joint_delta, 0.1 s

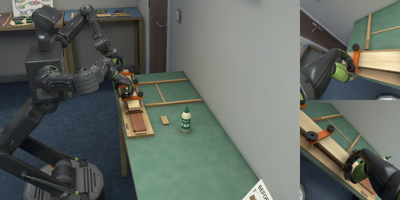R joints 120 55 -112 135 68 -69 77, 406 -162 101, 0 0 -100, 99 15 0, 37, tips 15 20 124, 24 73 125, 6 72 125, -10 40 66, -21 39 60. L joints 128 33 -120 129 80 -87 126, 408 159 103, 0 0 -100, -82 -58 0, 37, tips 15 -21 125, 24 -72 125, 7 -73 125, -10 -40 66, -21 -39 60. Torso joints 339. Base. Camera 235 -1685 916, 17 86 -48, 98 -20 0

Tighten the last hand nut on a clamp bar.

R502501501500503500499500t500500500i500500500m500500500r500500500l500500500 L481406503385660400717495t500496500i500504500m500503500r500500500l500500500 T499 B500500500
